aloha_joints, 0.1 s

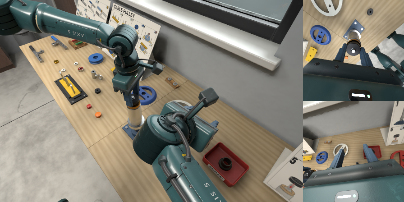R joints 71 59 -83 127 23 -74 -98, 522 -230 292, 82 -7 -57, -9 -100 -2, 58. L joints 94 9 -105 73 -82 78 -12, 510 4 223, 0 0 -100, -97 -25 0, 40. Torso joints 482. Base. Camera 242 -299 654, 51 42 -75, 61 -79 -3
[1.639, 0.154, -1.827, 1.282, -1.436, 1.354, -0.210, 0.36, 1.238, 1.034, -1.440, 2.215, 0.394, -1.297, -1.710, 0.53, 0.482, 0.000, 0.000, 0.000]

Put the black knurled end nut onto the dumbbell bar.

[1.633, 0.152, -1.815, 1.275, -1.439, 1.373, -0.719, 0.28, 1.240, 1.034, -1.439, 2.217, 0.396, -1.299, -1.710, 0.53, 0.481, 0.000, 0.000, 0.000]
